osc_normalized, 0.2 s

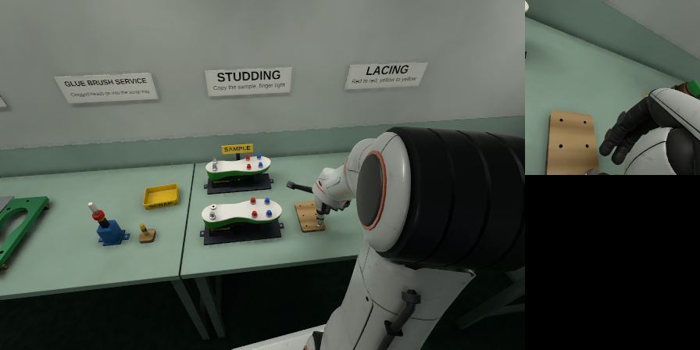R 515 -195 83, 0 0 -100, 78 -63 0, 22, tips 21 45 176, 33 88 179, 9 88 178, -14 57 94, -30 56 85. Base. Camera 23 137 761, 73 -17 -67, -22 -97 0

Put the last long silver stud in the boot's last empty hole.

[-0.002, 0.001, -0.015, 0.001, 0.001, 0.009, 0.68, 0.000, 0.000, 0.000, 0.000, 0.000, 0.000, 0.000, 0.000, 0.000, 0.000, 0.000, 0.000, 0.000, 0.000, 0.000, 0.000, 0.000, 0.000]
